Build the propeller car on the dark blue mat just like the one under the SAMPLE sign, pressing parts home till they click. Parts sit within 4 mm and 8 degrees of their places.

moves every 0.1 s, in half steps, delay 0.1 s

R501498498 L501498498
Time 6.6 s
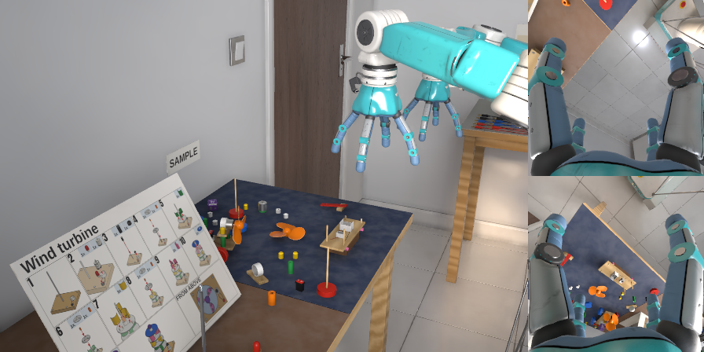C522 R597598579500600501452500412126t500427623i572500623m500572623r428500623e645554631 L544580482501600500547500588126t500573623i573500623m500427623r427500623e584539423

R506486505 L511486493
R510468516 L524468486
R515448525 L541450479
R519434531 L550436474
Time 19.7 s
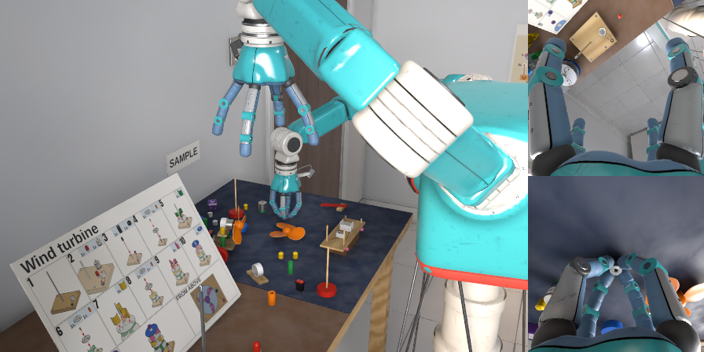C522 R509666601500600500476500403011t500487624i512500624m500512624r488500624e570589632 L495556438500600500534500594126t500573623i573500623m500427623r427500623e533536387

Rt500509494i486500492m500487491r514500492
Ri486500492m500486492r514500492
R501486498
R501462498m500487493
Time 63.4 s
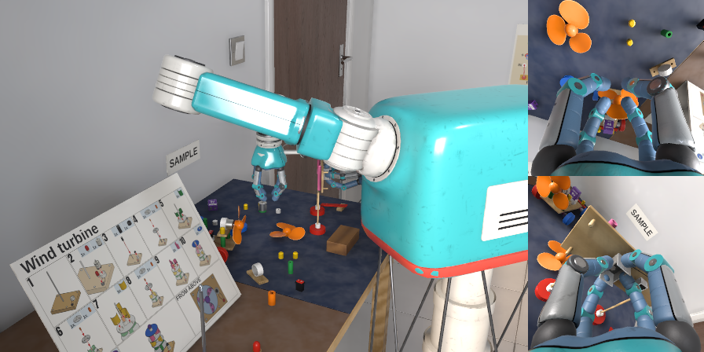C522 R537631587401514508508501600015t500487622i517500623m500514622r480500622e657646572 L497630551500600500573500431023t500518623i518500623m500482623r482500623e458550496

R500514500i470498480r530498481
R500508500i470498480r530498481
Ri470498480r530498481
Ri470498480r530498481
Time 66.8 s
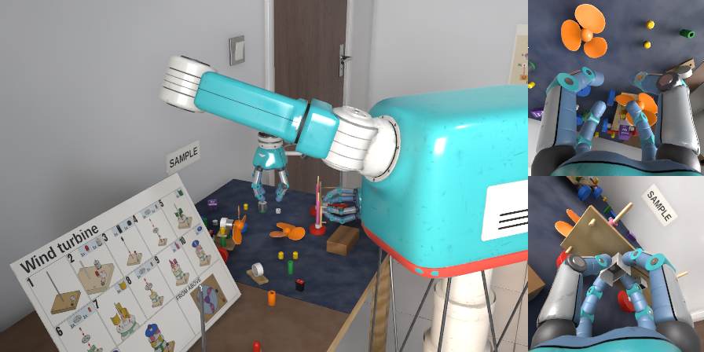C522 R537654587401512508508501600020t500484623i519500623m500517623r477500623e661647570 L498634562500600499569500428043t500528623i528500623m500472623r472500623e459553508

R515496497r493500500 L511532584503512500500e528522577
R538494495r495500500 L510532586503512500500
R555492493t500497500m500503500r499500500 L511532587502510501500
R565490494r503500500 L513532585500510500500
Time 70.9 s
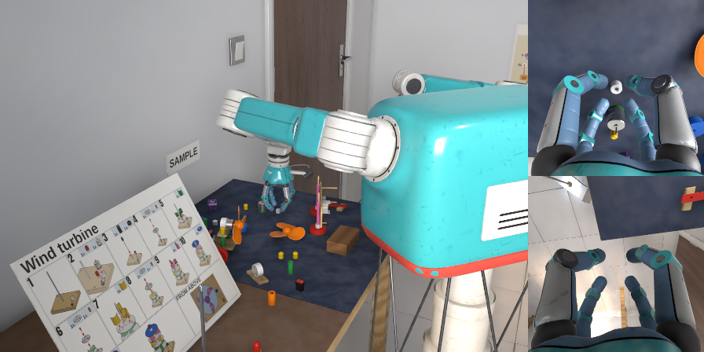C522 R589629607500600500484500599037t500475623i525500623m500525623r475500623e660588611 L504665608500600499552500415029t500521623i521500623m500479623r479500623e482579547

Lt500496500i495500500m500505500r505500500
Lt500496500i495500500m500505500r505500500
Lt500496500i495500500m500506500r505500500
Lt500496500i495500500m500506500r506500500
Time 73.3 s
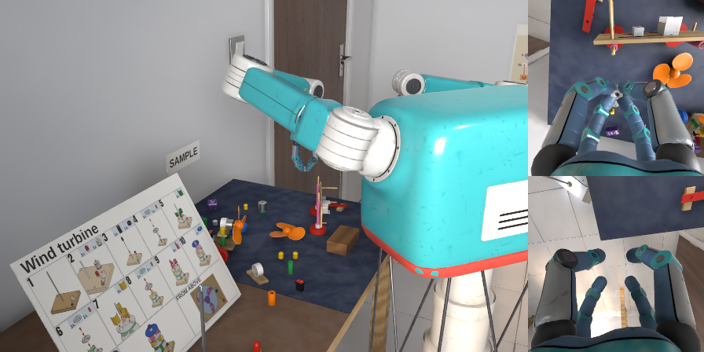C522 R589629607500600500484500599037t500475623i525500623m500525623r475500623e660588611 L525633607499600500563500422009t500513622i511500623m500490623r489500623e485559548

L541478495501496498500
hold
L504496498
Li488501494r513501493
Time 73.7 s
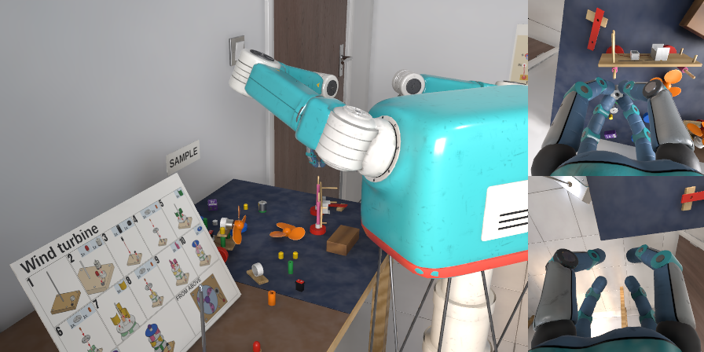C522 R589629607500600500484500599037t500475623i525500623m500525623r475500623e660588611 L532630606500600500565500424009t500513622i511500623m500490623r489500623e489557551

Li488501494r514501493
Li487501493r514501492
L500500500i487501493r513501492
L499514502499500502500i487502493r513502492
L499528504497500503500i487502494r513502493
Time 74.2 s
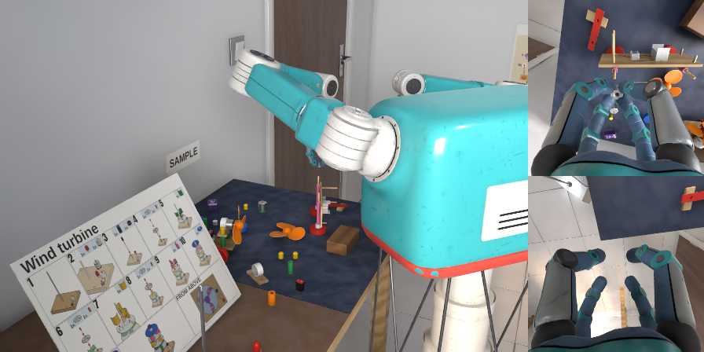C522 R589629607500600500484500599037t500475623i525500623m500525623r475500623e660588611 L532631606500600500564500424009t500513622i511500623m500490623r489500623e489557551

L499530504i487502494r513502493
L499524502i487502493r513502493
L501516498i487502493r513502493
L501514498i487502493r513502493e505504504
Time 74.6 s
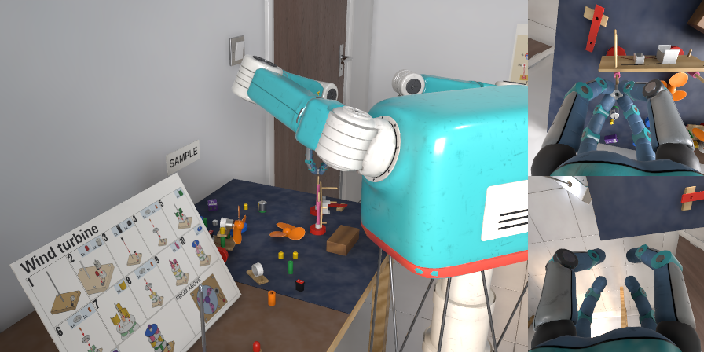C522 R589629607500600500484500599037t500475623i525500623m500525623r475500623e660588611 L532637607499600498564499424009t500513622i511500623m500490623r489500623e491561553

L501516498i487502493r513502493
L498520499i487502493r513502493
L498522499i487502493r513502493
L501520498i487502493r513502493
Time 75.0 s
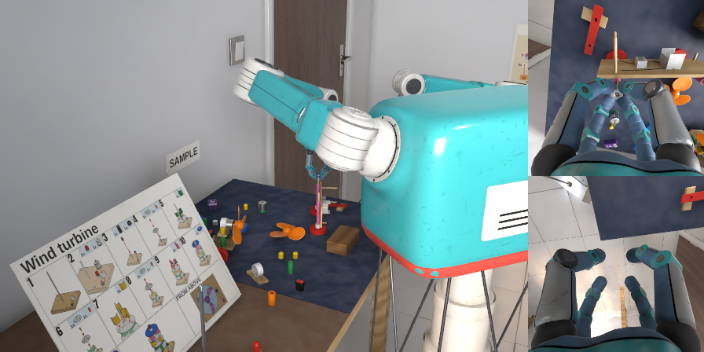C522 R589629607500600500484500599037t500475623i525500623m500525623r475500623e660588611 L532641607499600499564499424009t500513622i511500623m500490623r489500623e491562553

L501512498i487502493r513502493
Lt500491496i487502493r513502493
Li487502493m500511494r513502493
Li487502493r513502493
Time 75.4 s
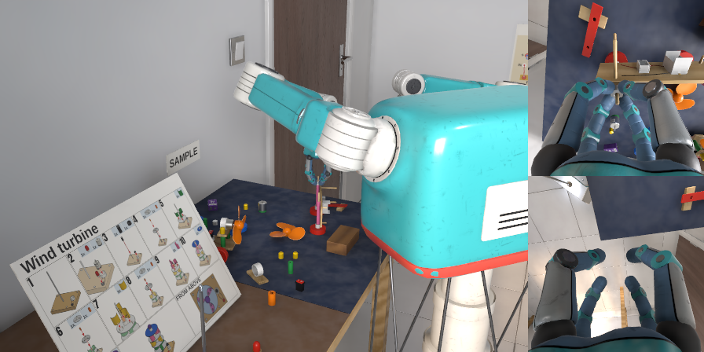C522 R589629607500600500484500599037t500475623i525500623m500525623r475500623e660588611 L532644607499600499565500424009t500513623i511500623m500490623r489500623e491564554

Li487502493r513502493
Li487502493r513502493
Lt500491495i487502493r513502493
Lt500493496i489502494m500509495r511502494
Lt500497499i496501498m500504498r504501498
Lt500501500i501500500m500499500r499500500
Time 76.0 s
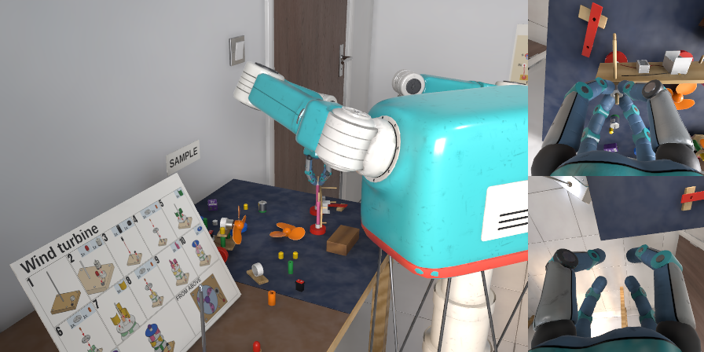C522 R589629607500600500484500599037t500475623i525500623m500525623r475500623e660588611 L532644607499600499564500424009t500512623i511500623m500490623r489500623e491564554

Lt500502500i502500500m500498500r498500500
L501494498t500503500i503500500m500497500r497500500
L501476498t500504500i504500500m500496500r496500500
L500452497t500511500i511500500m500488500r489500500
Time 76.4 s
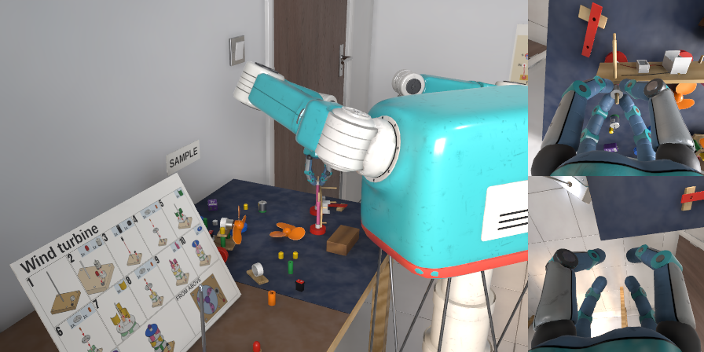C522 R589629607500600500484500599037t500475623i525500623m500525623r475500623e660588611 L532644607499600498564499424015t500515623i514500623m500487623r486500623e491564554

L488440495500494500500t500518500i519500500m500480500r481500500
L472440493500486500500t500524500i525500500m500474500r475500500
L445460488500480500500t500519500i521500500m500478500r478500500
L417484484502476501500
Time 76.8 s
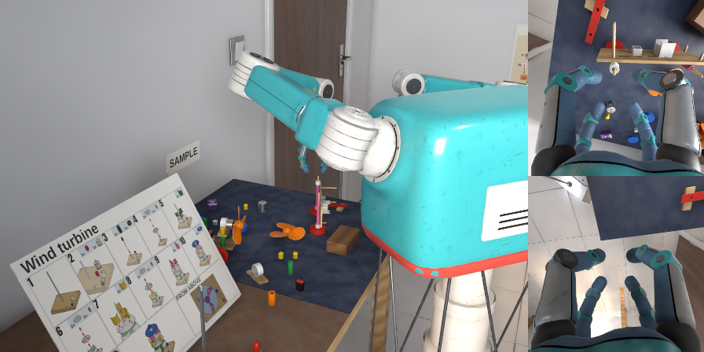C522 R589629607500600500484500599037t500475623i525500623m500525623r475500623e660588611 L527632606499600499569500428057t500537623i534500624m500466624r466500624e489558551

L403498483502474501500
L403498483500474500500e456494459
L403498483500474500500r499500500
L403496483501474498500
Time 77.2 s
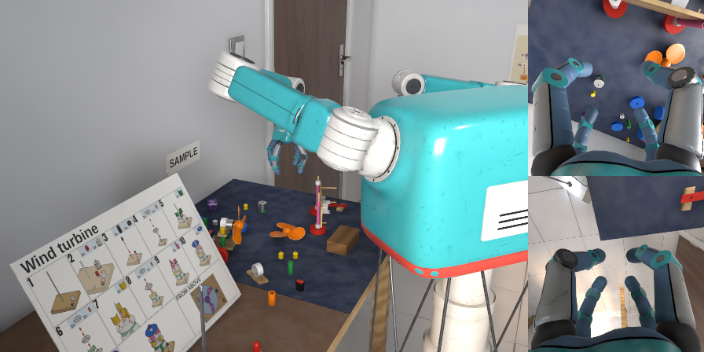C522 R589629607500600500484500599037t500475623i525500623m500525623r475500623e660588611 L507632603499600499582500443074t500544623i543500623m500457623r457500623e479557542

L403498480500474500500
L404498481500474500500
L406498482502474501500
L406502482502474501500
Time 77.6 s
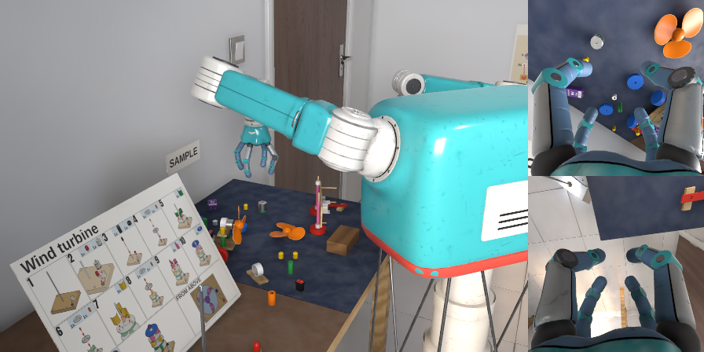C522 R589629607500600500484500599037t500475623i525500623m500525623r475500623e660588611 L486632599500600499592500460074t500544623i543500623m500457623r456500623e471557533

L406512482500474500500
L407524484500474500500e486516483
L415538484502474501500e487522487
L422548485502474501500e491528492
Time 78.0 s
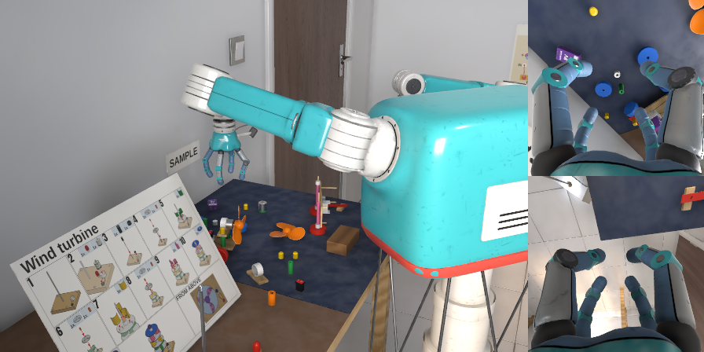C522 R589629607500600500484500599037t500475623i525500623m500525623r475500623e660588611 L466636596500600499598500479074t500544623i543500623m500456623r456500623e466560527

L426558486501474498500
L435560488501476498500
L446552490502480501500
L459538493502484501500
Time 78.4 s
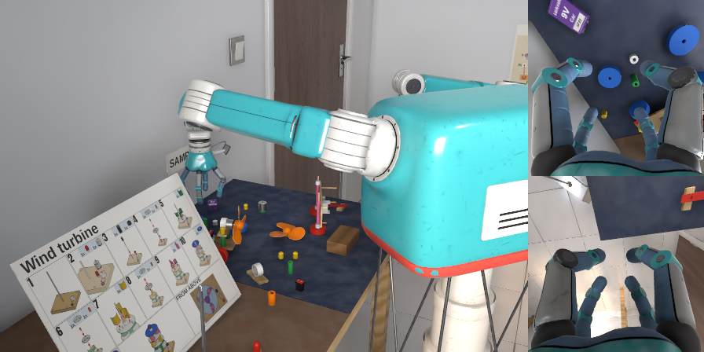C522 R589629607500600500484500599037t500475623i525500623m500525623r475500623e660588611 L450649593501600500600499497074t500544623i543500623m500456623r456500623e464568527

L478520495
hold
hold
L500496497
L500498497500498500500t500497500i497500500m500503500r503500500
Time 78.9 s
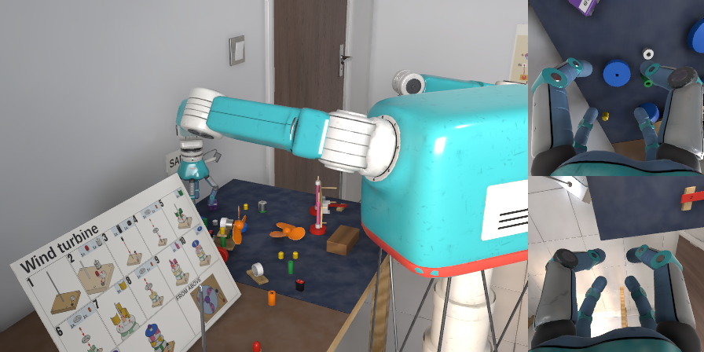C522 R589629607500600500484500599037t500475623i525500623m500525623r475500623e660588611 L446653593500600500600500502074t500544623i543500623m500456623r456500623e465572528

L501514498t500495500i495500500m500505500r505500500
L501530498t500495500r505500500
L500538497t500495500i495500500m500505500r505500500
L503538497t500495500i495500500m500505500r505500500
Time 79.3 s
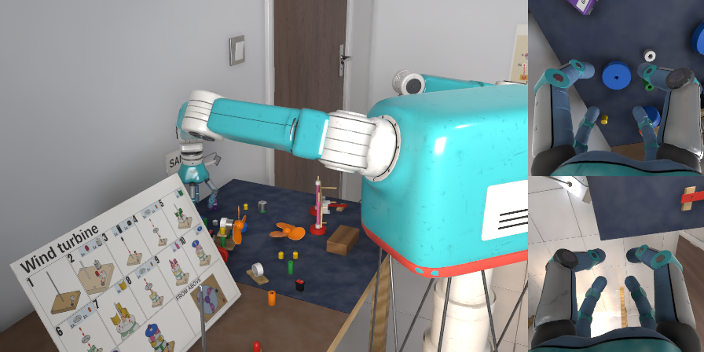C522 R589629607500600500484500599037t500475623i525500623m500525623r475500623e660588611 L446657593500600500600500503067t500540623i540500623m500460623r460500623e465575528

L503538497t500495500i495500500m500505500r505500500
L501534498t500495500i494500500m500505500r505500500
L501520498499500502500t500495500i494500500m500505500r505500500
L500504500t500495500i494500500m500505500r505500500
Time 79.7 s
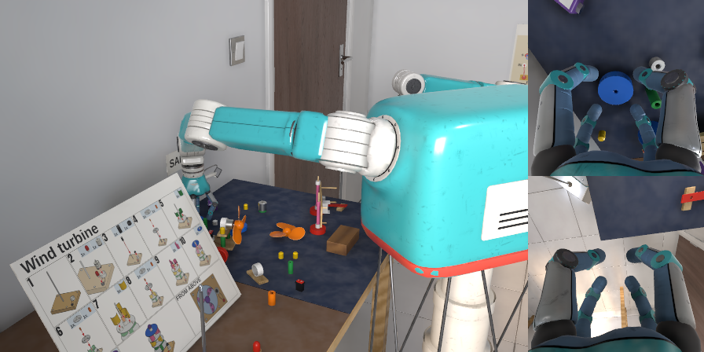C522 R589629607500600500484500599037t500475623i525500623m500525623r475500623e660588611 L446666592500600500600500503055t500534623i534500623m500465623r465500623e466580530

Lt500495500i494500500m500505500r505500500
Lt500495500i494500500m500505500r505500500
Lt500495500i494500500m500505500r505500500
Lt500495500i494500500m500505500r505500500
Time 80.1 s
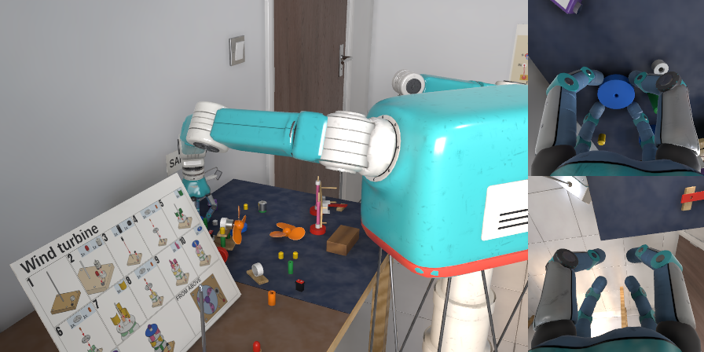C522 R589629607500600500484500599037t500475623i525500623m500525623r475500623e660588611 L446666592500600500600500503044t500528623i527500623m500471623r471500623e467581530

Rt500496500i504500499m500504500r496500500 Lt500497500i499500500m500506500r503500500
R501496498501494506500t500488500i512500499m500513500r488500500 Lt500496498i493500497m500507497r507500497
R503494503502486510500t500481500i519500500m500519500r481500500 Lt500491496i485500493m500514494r515500494
R506492505503478515500t500485500 Lt500486493i478500489m500520490r521500490
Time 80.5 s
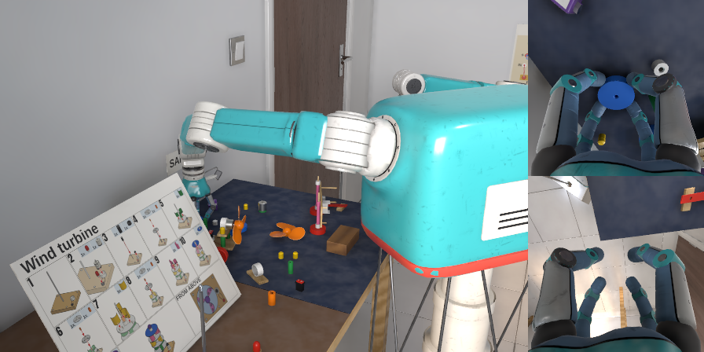C522 R589629607499600500482500598045t500470623i529500623m500529623r471500623e661588611 L446666592500600500600500503038t500525624i525500624m500474624r473500624e466581530

R505490504503474518500r490500500 Lt500486494i479500490r520500491
R506490505503470518500 Li480500491m500519492
R506488505504468521500 L501494498
R508490506504470521500 L501476498
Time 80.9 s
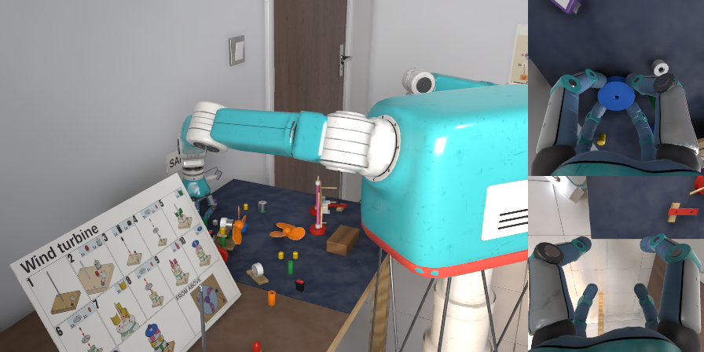C522 R590627608486599501465494593075t500456623i544500623m500544623r456500623e668589611 L446666592500600500600500503036t500524623i524500623m500475623r474500623e467581530

R508490506504470521500 L501452498
R508490506504468521500 L509436502503498497500
R506488505504468521500 L519434508504498493500
R506488508504470521500 L543444523505496484500
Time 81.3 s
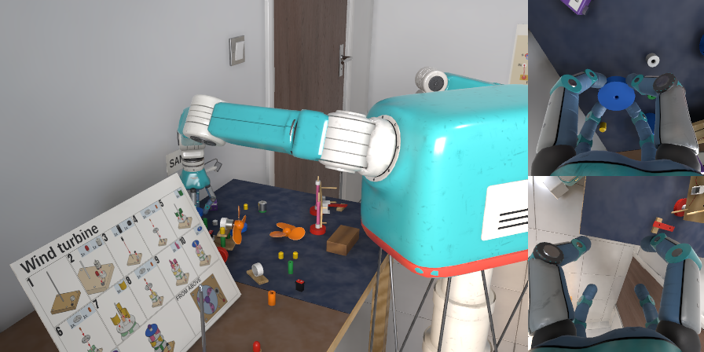C522 R591626610471596498445485582075t500455623i544500623m500544623r455500623e676591609 L447658593500600500600500504036t500524623i524500623m500475623r474500623e465576529

R506490508504470521500 L567460535507496475500
R506490508504470521500 L579468542507496472500
R505490507504470521500 L581470543508494471500
R506490505505468519500 L584468540508494471500e511496515
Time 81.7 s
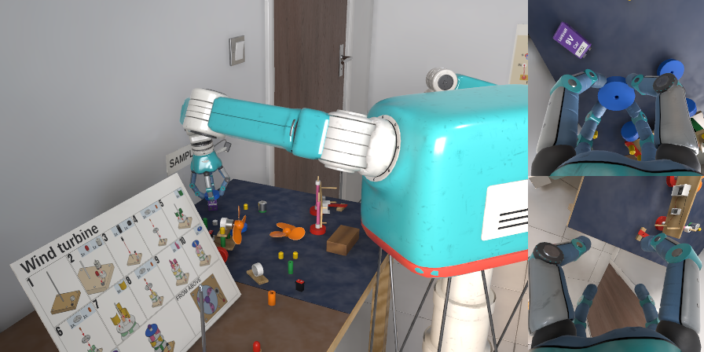C522 R592624611458590492431473568075t500455623i544500623m500544623r455500623e684594607 L460649600516599505598484506036t500524623i524500623m500475623r474500623e466573530

R508490506506470521500 L583470537508494471500
R508490506507470524500 L587470533510494469500
R508492506507470524500 L589472527510494469500
R509492505509472523500 L587472520508494471500
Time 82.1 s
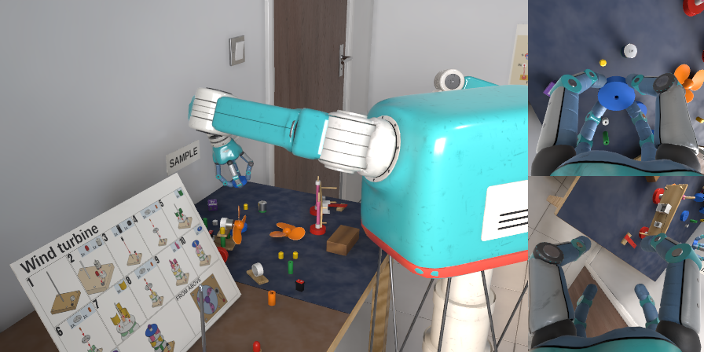C522 R593622613446583485423459549075t500455623i544500623m500544623r455500623e689597605 L479643609537592512592462509036t500524623i524500623m500475623r474500623e468573533

R510492503512474523500 L591474515508496471500
R510492503514476524500 L592474511507496469500
R510492503514476524500 L593474509507496469500
R512492502515478525500 L593474509507496469500
